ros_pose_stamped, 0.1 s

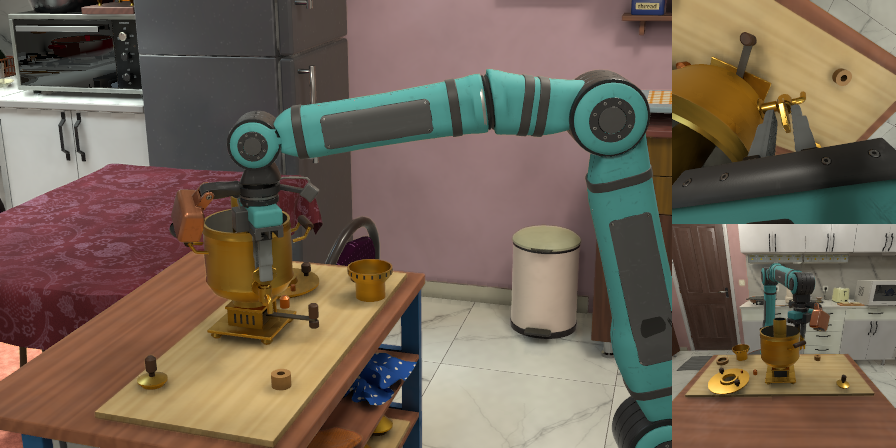R 738 -24 165, 0 0 -100, -33 94 0, 20. Camera 589 1465 722, 2 -95 -31, -100 -1 -3
pose: {position: {x: 0.7382, y: -0.0240, z: 0.1646}, orientation: {x: -0.166, y: 0.986, z: 0.001, w: 0.000}}
gripper: {position: 0.0198}

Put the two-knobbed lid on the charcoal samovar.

pose: {position: {x: 0.7384, y: -0.0235, z: 0.1683}, orientation: {x: -0.166, y: 0.986, z: 0.001, w: 0.000}}
